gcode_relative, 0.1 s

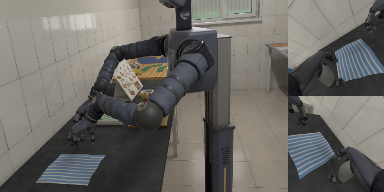R 553 -114 154, -1 3 -100, 99 11 0, 58, tips 15 11 124, 24 83 125, 6 83 125, -9 40 66, -21 39 59. L 559 97 156, 0 -4 -100, -99 16 -1, 57, tips 15 -11 124, 24 -83 125, 7 -82 125, -10 -40 66, -21 -39 59. Base. Camera 438 1222 706, -14 -94 -31, -98 17 -8

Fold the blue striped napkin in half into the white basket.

T1 G91 G1 X2.7 Y1.6 Z-5.3 A-0.5 B0.1 C-1.1 S58.2
T2 G91 G1 X6.3 Y0.2 Z-5.5 A0.0 B0.6 C-0.9 S57.3
